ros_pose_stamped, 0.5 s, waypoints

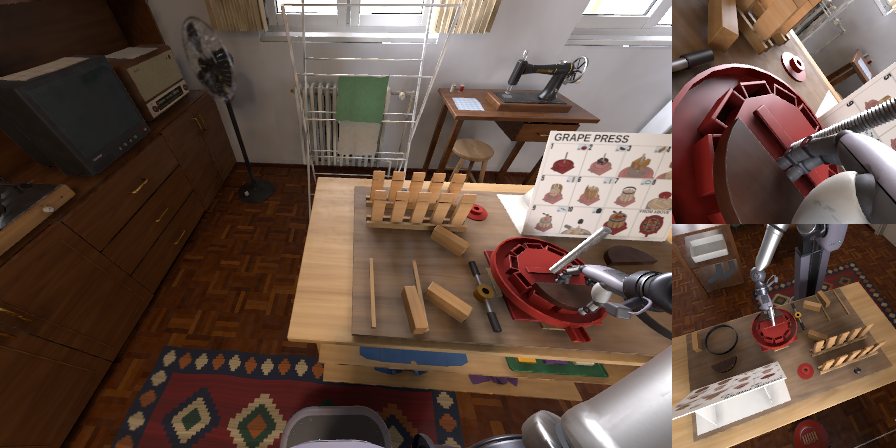R 353 -525 97, -4 -3 -100, 100 -9 -3, 59, tips 13 5 105, 20 76 105, 5 76 105, -8 36 47. Base. Head -1 48. Camera 129 -4 584, 67 -1 -74, -1 -100 0
pose: {position: {x: 0.3529, y: -0.5247, z: 0.0968}, orientation: {x: -0.737, y: -0.675, z: 0.022, w: 0.002}}
gripper: {position: 0.0589}
thumb: {thumb_x: 0.0128, thumb_y: 0.0046, thumb_z: 0.1047}
index: {index_x: 0.0199, index_y: 0.0761, index_z: 0.1053}
middle: {middle_x: 0.0054, middle_y: 0.0761, middle_z: 0.1054}
ring: {ring_x: -0.0083, ring_y: 0.0357, ring_z: 0.0466}
base: {forward: 0.0000, left: 0.0000, turn_left: 0.000}
head: {pan: -0.014, tilt: 0.834}

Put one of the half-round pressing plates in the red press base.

pose: {position: {x: 0.3525, y: -0.5283, z: 0.0985}, orientation: {x: -0.770, y: -0.638, z: 0.003, w: -0.017}}
gripper: {position: 0.0669}
thumb: {thumb_x: 0.0128, thumb_y: -0.0014, thumb_z: 0.1046}
index: {index_x: 0.0199, index_y: 0.0787, index_z: 0.1053}
middle: {middle_x: 0.0054, middle_y: 0.0799, middle_z: 0.1054}
ring: {ring_x: -0.0083, ring_y: 0.0338, ring_z: 0.0542}
base: {forward: 0.0000, left: 0.0001, turn_left: 0.000}
